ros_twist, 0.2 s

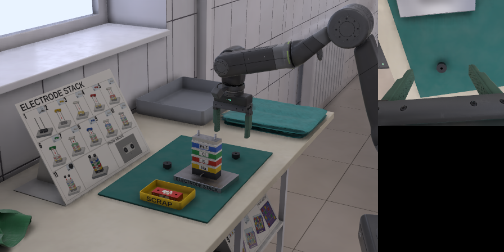R 563 -221 111, 0 0 -100, 92 -40 0, 94. Camera 446 1399 739, 14 -92 -35, -99 -15 0

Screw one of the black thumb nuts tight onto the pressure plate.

twist: {linear: {x: -0.045, y: -0.108, z: -0.133}, angular: {x: 0.03, y: -0.04, z: -0.04}}
gripper: {position: 0.094}
